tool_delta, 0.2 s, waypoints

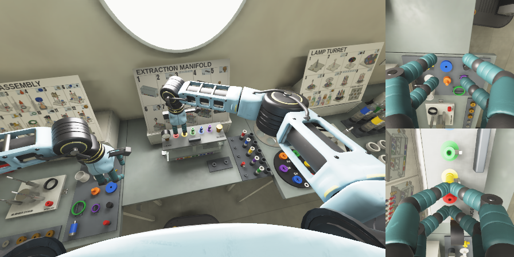R -57 533 369, 1 100 1, 20 1 -98, 0, tips 19 -5 130, 19 6 130, -19 4 131, -19 -5 130. L -265 498 172, 0 100 1, 21 0 -98, 32, tips 19 24 131, 19 -24 131, -19 -24 131, -19 23 131. Base. Head -5 55. Camera 718, 0 82 57, 100 0 0

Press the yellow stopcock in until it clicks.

R501500504498498501500t500524483i500464470m500465469r500534471 L500499500500500500499t500500500i500499500m500500500r500499500 B500500500 E499500
